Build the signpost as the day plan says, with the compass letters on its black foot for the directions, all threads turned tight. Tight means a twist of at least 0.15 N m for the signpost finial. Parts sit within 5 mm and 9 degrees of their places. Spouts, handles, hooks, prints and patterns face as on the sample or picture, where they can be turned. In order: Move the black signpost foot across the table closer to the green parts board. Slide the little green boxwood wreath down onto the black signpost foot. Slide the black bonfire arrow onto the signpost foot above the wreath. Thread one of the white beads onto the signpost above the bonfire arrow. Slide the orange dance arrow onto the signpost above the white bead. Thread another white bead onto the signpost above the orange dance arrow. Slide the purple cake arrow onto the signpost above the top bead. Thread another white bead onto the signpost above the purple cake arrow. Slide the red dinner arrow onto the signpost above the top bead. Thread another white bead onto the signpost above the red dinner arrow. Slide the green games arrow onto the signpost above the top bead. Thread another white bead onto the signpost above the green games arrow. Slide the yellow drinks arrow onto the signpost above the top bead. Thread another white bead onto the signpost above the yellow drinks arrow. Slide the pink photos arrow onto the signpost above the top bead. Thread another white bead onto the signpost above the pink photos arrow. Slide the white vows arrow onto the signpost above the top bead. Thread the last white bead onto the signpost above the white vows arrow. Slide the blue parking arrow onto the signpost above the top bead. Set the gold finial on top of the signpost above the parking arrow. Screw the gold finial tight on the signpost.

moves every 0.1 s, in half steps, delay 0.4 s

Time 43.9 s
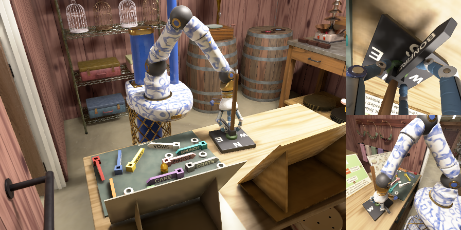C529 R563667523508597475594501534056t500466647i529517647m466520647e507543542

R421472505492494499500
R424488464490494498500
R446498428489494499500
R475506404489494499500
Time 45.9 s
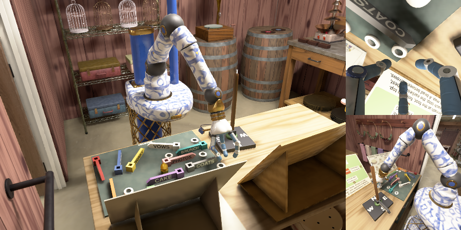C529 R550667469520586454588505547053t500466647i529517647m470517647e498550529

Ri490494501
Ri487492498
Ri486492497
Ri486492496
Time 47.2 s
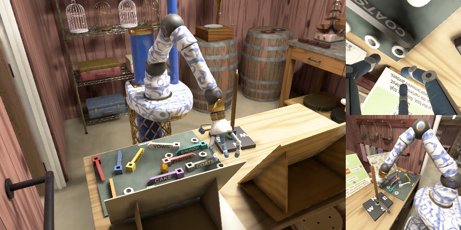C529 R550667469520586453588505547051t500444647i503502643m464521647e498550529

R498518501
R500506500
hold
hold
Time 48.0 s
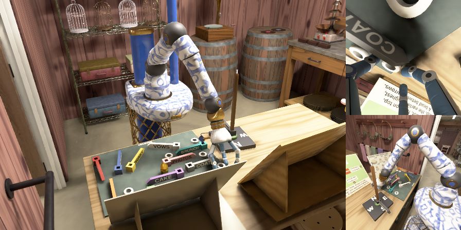C529 R550678469519586453588506547052t500444647i503502643m464521647e500557523

Rt500506499i500499499
Ri500498499
Ri500497499
Ri500496499
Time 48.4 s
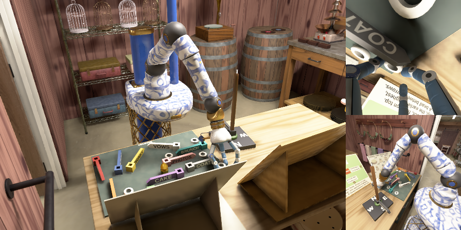C529 R550677468519586453588506547045t500453646i502502643m464521647e500556523

hold
Ri499496499
hold
Ri498496499
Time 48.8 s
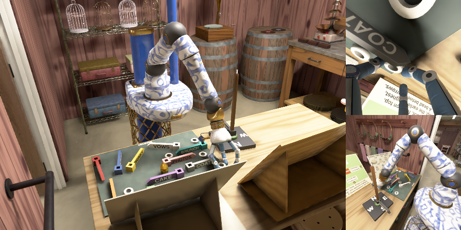C529 R550677468519586453588506547045t500453646i503502643m464521647e500556523

hold
Ri499497498
R501500502
Ri501498499
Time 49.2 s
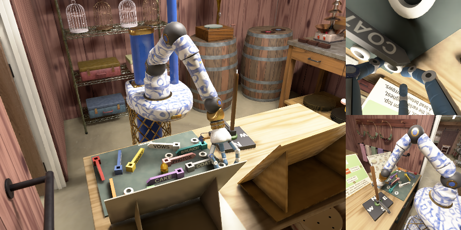C529 R550677468519586453588506547045t500453646i502501643m464521647e500556523

hold
R500498500i502499500
hold
R500490500
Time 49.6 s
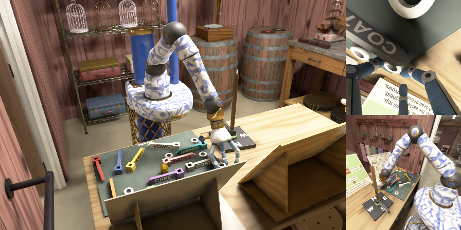C529 R550677469519586453588506547044t500453646i502501642m464521647e500556523

R500482500i499496499
R500484500i497495499
hold
Ri497494498
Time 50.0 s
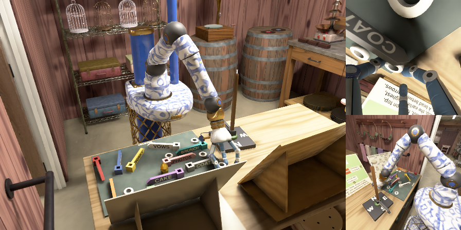C529 R550677469520586453588505547045t500455646i504503643m464521647e500556524

Ri497494497
R500498500
R500478500
R500452500
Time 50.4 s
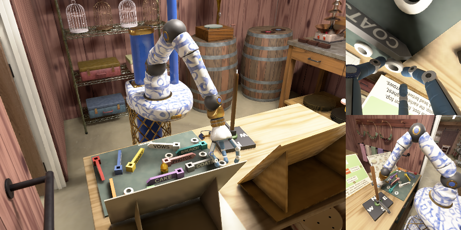C529 R550675469520586453588505547044t500455646i502502644m464521647e500554525

R500422503500502500500e479454538
R501402507500506500500e463448541
R502394512500508500500
R504392515500510500500
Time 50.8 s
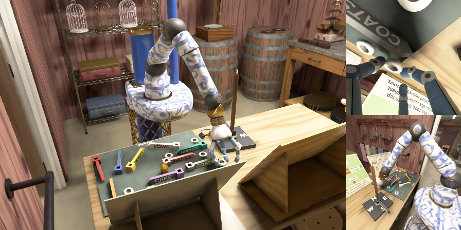C529 R550670469520586453588505547044t500454646i501501643m464521647e499551528

R507394518500510500500
R508394522500510500500
R512394527501510502500
R514392530501512502500
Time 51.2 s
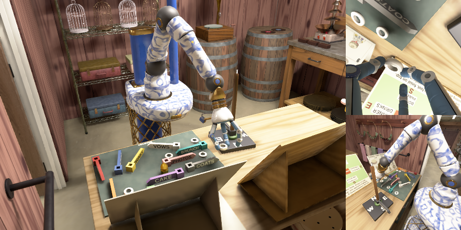C529 R551649471517586452590505542044t500454646i501501643m464521647e492541537

R515396534500512500500
R516398538502510499500
R517402543502510499500
R520402546500512500500
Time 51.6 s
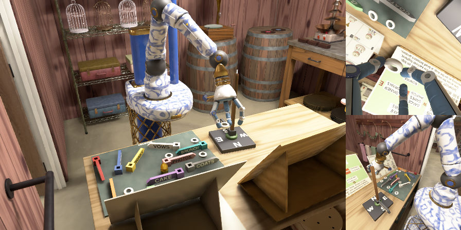C529 R552627476513586451593506536044t500454646i501501643m464521647e487533548

R525406552498512501500
R527410558500510500500
R531420565500510500500
R533430574501512502500
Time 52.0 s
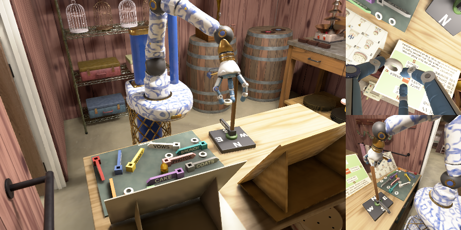C529 R556606485510586450596505528044t500454646i501501643m464521647e485528559

R537448583501512502500
R541466588500510500500
R534488576500508500500
R527504558500506500500
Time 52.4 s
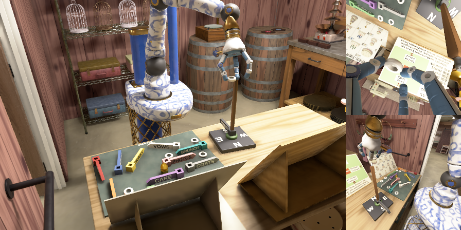C529 R561590499506586449598506521044t500454646i501501643m464521647e486526567

R517508533
hold
hold
R499500498
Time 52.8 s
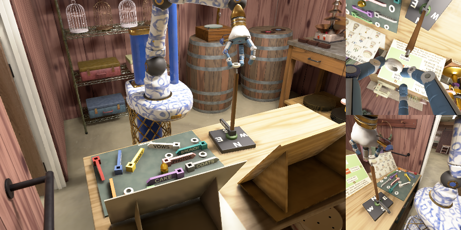C529 R568586515503586449599506515044t500454646i501501643m464521647e489526569

R500502500
R500518500
R502536499
R503540497
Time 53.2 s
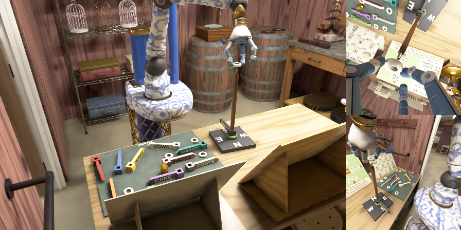C529 R569586516503586449599506515044t500454646i501501643m464521647e489526569

R503534500
R501528502e501504486
R500528500e501504486
R499532498
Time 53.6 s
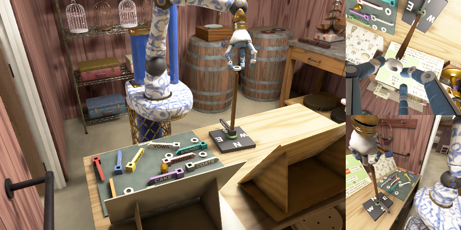C529 R569592516503586449599506515044t500454646i501501643m464521647e490527568

R500540500
R501560502
R500584500
R499596498
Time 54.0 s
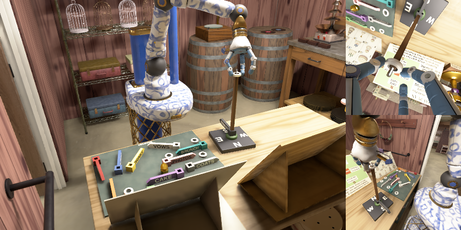C529 R569599516503586449599506515044t500454646i501501643m464521647e490527566

R498600501
R498600501
R501598502
R500598500
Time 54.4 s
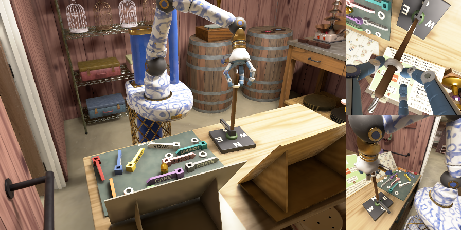C529 R570614516503586449599506515044t500454646i501501643m464521647e494530561

R500598500
R498598501
R498596501e545542460
R498588501
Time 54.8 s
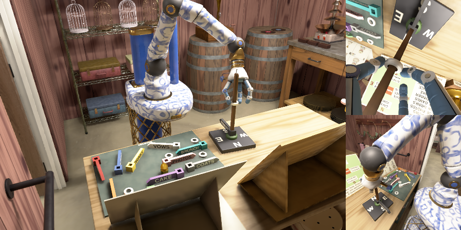C529 R570635516503586449599506515044t500454646i501501643m464521647e502535554

R500576500
R500554500
R500536500
R500518500
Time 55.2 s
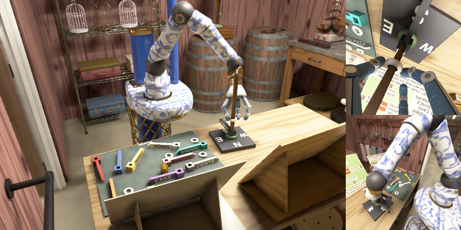C529 R570655516503586450599506515044t500454646i501501643m464521647e511543546

R498506501
hold
hold
R500500500t500492500i506503504m502499500
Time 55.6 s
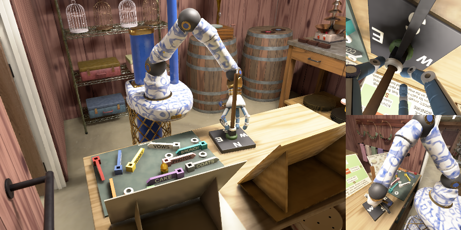C529 R570664516503586450599505515044t500454646i501501643m464521647e516548544

Rt500488500i503502500
Rt500487500i503502500
Rt500495500i503502500
Rt500501500i503502500
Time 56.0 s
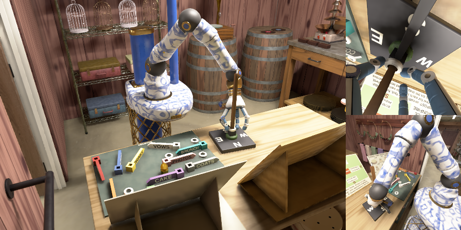C529 R570664516503586450599505515045t500452646i501501643m464521647e516547544

Rt500504500i503502500
Ri503502500
Rt500502500i504502500
Ri504502500
Ri505502501
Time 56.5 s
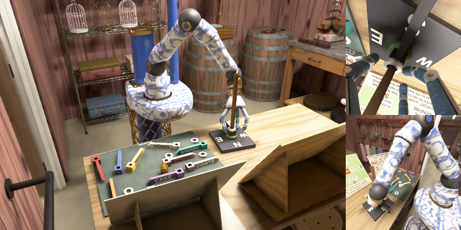C529 R570664516503586450599505515053t500443646i506504644m466520647e516547544

Ri505503501
Ri505503502
R500496503i511506502
R496484517i509505502
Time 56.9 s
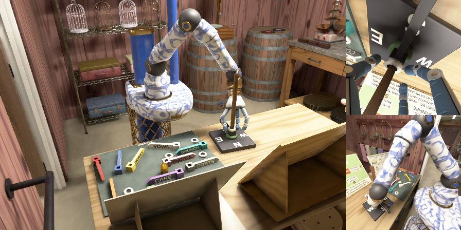C529 R570664516503586450599505515055t500445646i511506644m466520647e516547544

R494468536
R494454559
R493444573503500500500
R471438565504498502500
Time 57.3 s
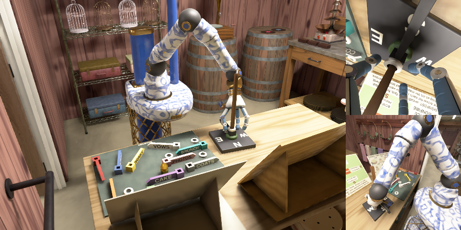C529 R569663518503586450599505515063t500445646i520512646m466520647e515546545

R439438542506496501500
R414448506506494501500
R403460479506496501500
R400470461506496501500
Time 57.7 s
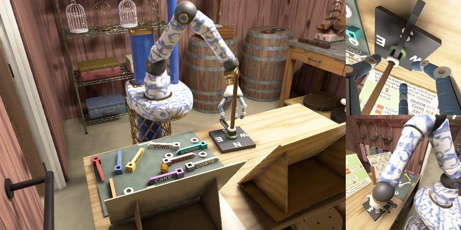C529 R566652531503587451599505516064t500445646i522513646m466520647e509538554

R398474452504496502500
R400480448505496503500
R403484442505496503500
R404486440506496501500
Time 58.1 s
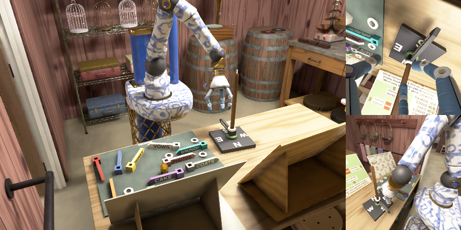C529 R547643528506588454598504520064t500446646i522513646m466520647e491527567

R404488437506496501500
R407490437504496502500
R410494434504494502500
R407496431504494502500
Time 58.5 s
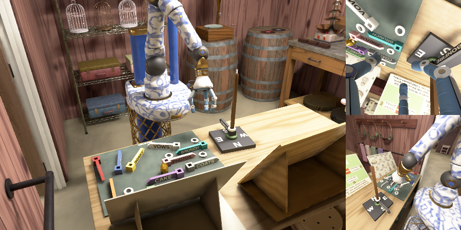C529 R527640516506590457597504523064t500446646i522513646m466520647e481524579

R409496430
R410500429503496503500
R412502428504494502500
R413506426504494502500
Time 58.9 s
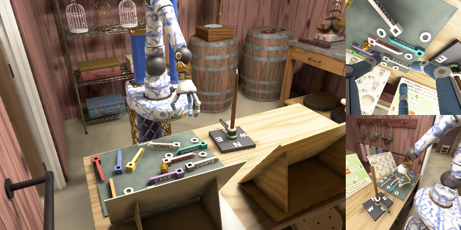C529 R508639502508591460596503526064t500445646i522513646m466520647e477524578

R415508425504494502500
R416510424504494502500
R418512422504494502500
R421516420503496503500
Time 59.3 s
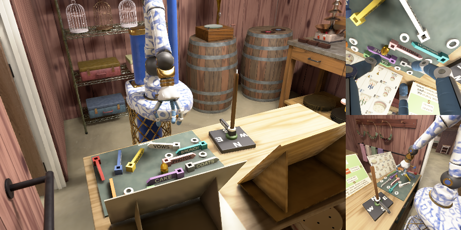C529 R490639487508593463596503529064t500446646i522513646m466520647e474525568

R425520419503496503500
R427524418504496502500
R428528416503496500500
R433532415503496500500
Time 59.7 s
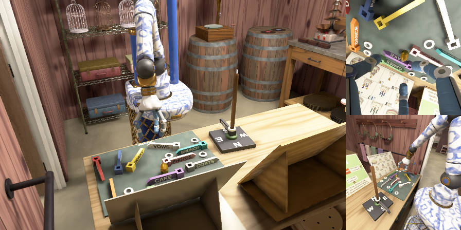C529 R473642470509594467594503533064t500446646i522513646m466520647e467530553

R437536412503496503500
R443540412503496503500
R447544411503494503500
R455550410503496500500
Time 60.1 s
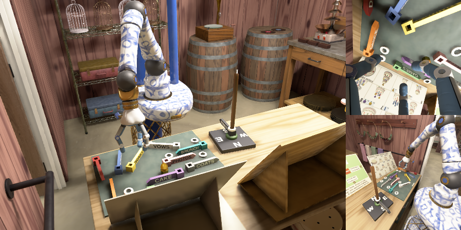C529 R458647453510595470593502536064t500446646i522513646m466520647e457540537

R464554416501496502500
R477548431
R489534452498498501500
R498518476
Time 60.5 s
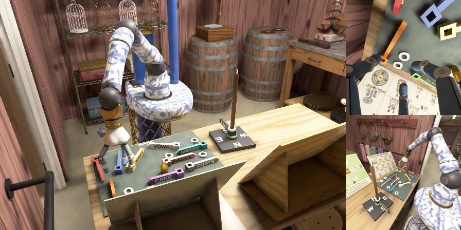C529 R447656434510596474592501539064t500445646i522513646m466520647e451557521

R501506492
hold
hold
Rt500511500
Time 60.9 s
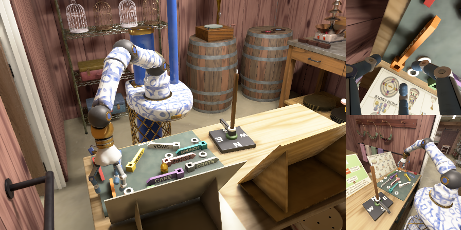C529 R443664424510596475591501541064t500446646i522513646m466520647e449571513

Rt500522501
Rt500522501
Rt500519500
hold
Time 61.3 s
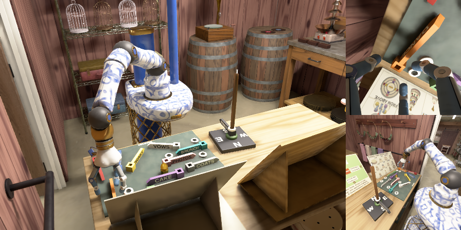C529 R443664423510596474591501541063t500448647i522513646m466520647e449571513

hold
hold
hold
hold
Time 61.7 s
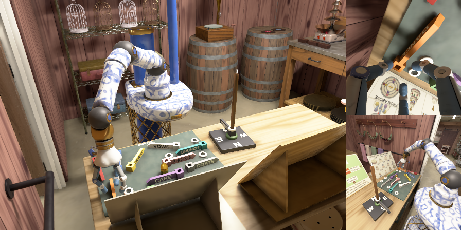C529 R443664423510596474591501541046t500473647i522513646m466520647e449571513

R500528500
R500552500
R500554500
R500538500
R500520500
hold
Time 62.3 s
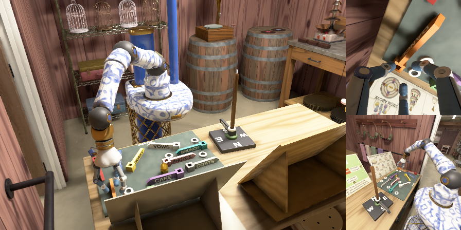C529 R443667424510596474591501541045t500475647i522513646m466520647e449574512

hold
hold
Rt500505501i497498501m506496500
hold
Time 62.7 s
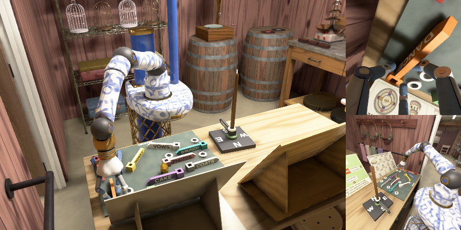C529 R443674423510596474591501541045t500475647i522513646m466520647e448577510

Rt500505501i497498501m506497500
Rt500505501i496498500m506497500
Rt500506500i495497500
Rt500508499i495497499
Rt500509498i495497499
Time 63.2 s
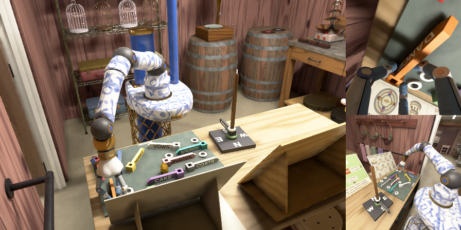C529 R443674423510596474591501541036t500479648i520512647m471517647e448576511

Rt500510497i494496498m502497499
Rt500511496i494494498m503495498
Rt500513495i495492497m503493498
Rt500514493i495490496m504491497
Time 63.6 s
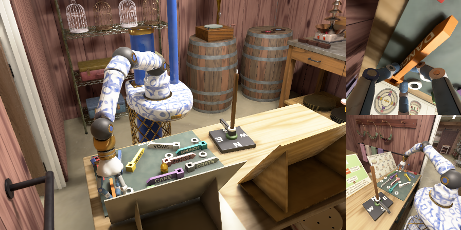C529 R443674423510596474591501541028t500484649i516510648m474516647e448576511

Rt500515492m504490497
R500496500
R500476500
R501450502
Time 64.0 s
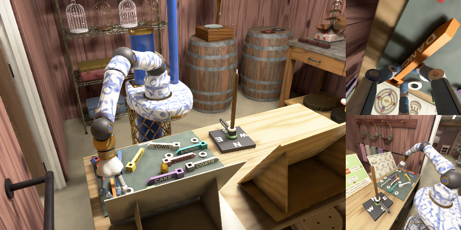C529 R443674423510596474591501541026t500487649i515511648m474516647e448576511

R512422508500504500500
R527406517500510500500
R542402525501518502500
R550406532503526500500
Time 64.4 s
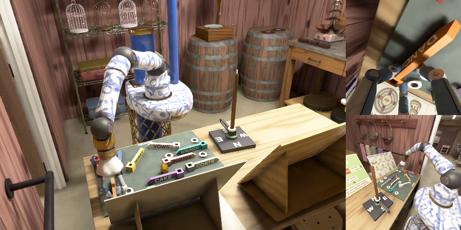C529 R443671423510596474591501541025t500487648i514512648m474515647e449574512

R556408537502530499500
R562410540500530500500
R564414543500528500500
R565418545503528500500
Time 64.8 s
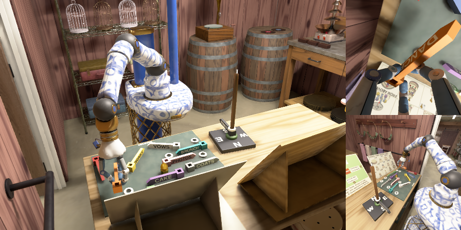C529 R449653427507596473595502532025t500487648i514512648m474515647e456558519

R568420545503530500500
R569424546502530499500
R571426548502530499500
R573426551500528500500
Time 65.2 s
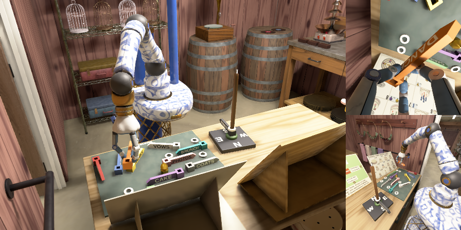C529 R462635436502596472599501512025t500487648i514512648m474515647e467544530

R576430551501528502500
R576434551503530500500
R577436553502530499500
R581438555502530499500
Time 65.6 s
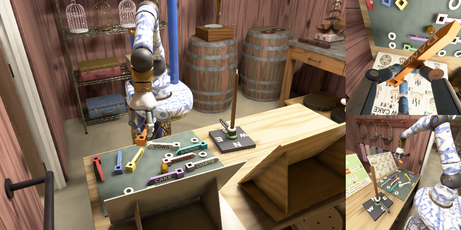C529 R476619446497596473600501490025t500487648i514512648m474515647e476535542

R580442556503530500500
R581446555503530500500
R583448556500528500500
R584450558500528500500
